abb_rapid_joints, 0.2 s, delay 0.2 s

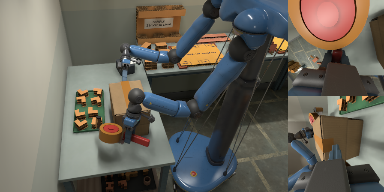R joints 8 23 79 64 -100 -7, 581 -89 166, 5 89 -45, 24 -45 -86, 0. L joints 7 19 100 -18 -107 -40, 562 340 142, 16 31 -94, -42 -84 -35, 26. Torso joints 714. Base. Camera 567 1056 1048, -7 -75 -66, -100 7 3
T_ROB_R: MoveAbsJ [8.4,23.0,79.1,64.3,-99.7,-6.8], vmax, fine, tool0;
T_ROB_R: g_MoveTo 0.0;
T_ROB_L: MoveAbsJ [6.9,19.1,100.5,-17.8,-106.8,-40.5], vmax, fine, tool0;
T_ROB_L: g_MoveTo 26.2;
Set_torso [713.5];
Set_base [0.0,0.0,0.0];

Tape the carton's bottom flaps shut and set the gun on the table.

T_ROB_R: MoveAbsJ [8.6,20.1,81.6,62.8,-95.5,-23.0], vmax, fine, tool0;
T_ROB_L: MoveAbsJ [10.8,21.4,90.1,-7.1,-106.4,-27.8], vmax, fine, tool0;
T_ROB_L: g_MoveTo 0.0;
Set_base [-0.1,-0.1,0.0];
